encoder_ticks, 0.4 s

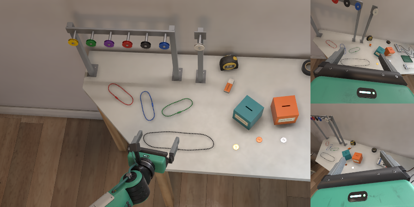R joints 28 58 -17 132 -124 55 17, 571 -242 358, 78 49 -40, 55 -83 6, 110. L joints 53 103 -63 142 30 -31 -106, 488 380 327, 87 -19 -45, -16 -98 11, 110. Torso joints 688. Camera 6 217 1672, 40 12 -91, 10 -99 -9
2369,2712,1853,3551,637,2675,2240,110,2647,3216,1335,3664,2386,1694,845,110,688

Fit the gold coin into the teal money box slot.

2370,2714,1852,3551,639,2674,2240,110,2645,3215,1331,3663,2376,1694,851,110,690
